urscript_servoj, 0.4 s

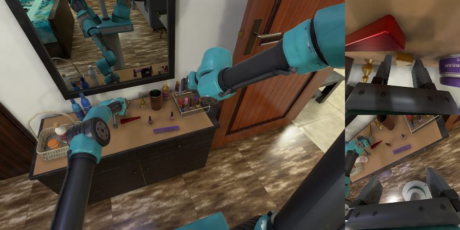R joints -5 7 136 -66 18 -102, 520 -269 427, 49 6 -87, -24 -95 -21, 94. L joints -8 90 38 -6 21 155, 910 35 27, 52 -32 -79, 53 85 0, 45. Camera 45 -25 868, 64 -21 -74, -31 -95 0
servoj([-0.0842, 0.1271, 2.3742, -1.1595, 0.3092, -1.7825]) # right
rq_move(0) # right
servoj([-0.1355, 1.5668, 0.6657, -0.1025, 0.3603, 2.7075]) # left
rq_move(132) # left

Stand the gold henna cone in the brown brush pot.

servoj([-0.1353, 1.5662, 0.6654, -0.1014, 0.3616, 2.7061]) # left
rq_move(178) # left
